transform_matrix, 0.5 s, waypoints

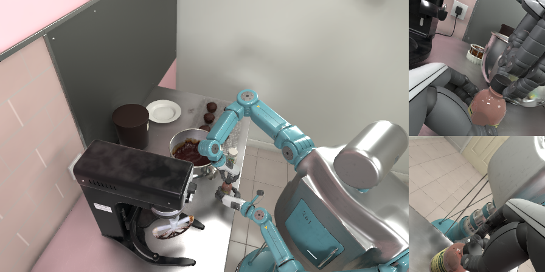R 235 -369 116, 0 0 -100, -76 65 0, 9, tips 15 30 123, 17 64 125, 6 45 63. L 240 -360 56, -33 -84 -43, -93 37 0, 40, tips 16 -19 124, 22 -74 125, 4 -74 125. Camera 715 150 1076, -37 -60 -71, -89 46 8
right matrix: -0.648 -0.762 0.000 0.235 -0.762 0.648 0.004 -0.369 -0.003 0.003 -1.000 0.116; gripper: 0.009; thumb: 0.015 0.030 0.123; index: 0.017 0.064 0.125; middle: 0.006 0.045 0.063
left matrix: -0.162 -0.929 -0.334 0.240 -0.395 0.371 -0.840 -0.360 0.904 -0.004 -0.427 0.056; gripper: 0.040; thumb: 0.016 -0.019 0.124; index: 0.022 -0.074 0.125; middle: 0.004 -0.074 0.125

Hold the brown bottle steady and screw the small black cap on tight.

right matrix: -0.994 -0.110 -0.002 0.235 -0.110 0.994 0.004 -0.368 0.002 0.004 -1.000 0.115; gripper: 0.000; thumb: 0.020 0.067 0.106; index: 0.022 0.030 0.107
left matrix: -0.158 -0.925 -0.345 0.240 -0.392 0.380 -0.838 -0.360 0.906 0.003 -0.423 0.056; gripper: 0.026; thumb: 0.018 -0.052 0.114; index: 0.020 -0.052 0.119; middle: 0.004 -0.062 0.122
